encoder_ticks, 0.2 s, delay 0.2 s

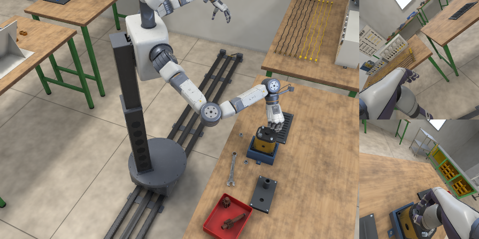R joints 40 61 -28 85 28 -109 94, 515 -592 185, 1 0 -100, -10 -99 0, 4, tips 15 33 124, 16 60 125, 7 45 63, -10 43 55, -22 42 51. L joints 60 53 -41 65 87 -75 -40, 646 425 216, 0 0 -100, -76 65 0, 96, tips 15 10 123, 21 -103 125, 4 -104 126, -13 -104 122, -29 -103 103. Torso joints 816. Base. Camera -216 -1457 1372, 19 66 -73, 95 -30 -3
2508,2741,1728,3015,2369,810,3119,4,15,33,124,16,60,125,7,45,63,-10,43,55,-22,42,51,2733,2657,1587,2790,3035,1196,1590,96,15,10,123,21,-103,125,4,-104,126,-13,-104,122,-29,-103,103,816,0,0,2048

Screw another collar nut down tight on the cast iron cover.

2702,2733,1485,2894,2485,736,3355,0,17,44,121,17,51,122,7,45,63,-10,44,55,-22,42,51,2735,2656,1587,2787,3036,1195,1589,96,15,10,123,21,-103,125,4,-105,126,-13,-104,122,-28,-103,103,815,0,0,2048
